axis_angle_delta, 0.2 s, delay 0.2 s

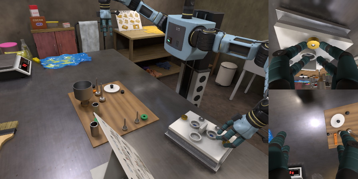R 525 -169 334, 0 0 -100, 0 100 0, 112, tips 19 -66 131, 19 66 131, -19 66 131, -19 -66 131. L 229 620 89, 26 -34 -91, 80 60 0, 23, tips 19 20 130, 19 -20 131, -19 -16 129, -19 16 129. Base. Camera 727 911 578, -30 -79 -53, -94 34 4

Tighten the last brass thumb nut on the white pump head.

right position: 0.0 0.0 0.0
left position: 0.0 0.0 0.0; gripper: 3.0; thumb: 0.0 0.3 0.1; index: 0.0 -0.3 0.1; middle: 0.0 -0.7 0.2; ring: 0.0 0.7 0.2
base: 0.0 0.0 0.0
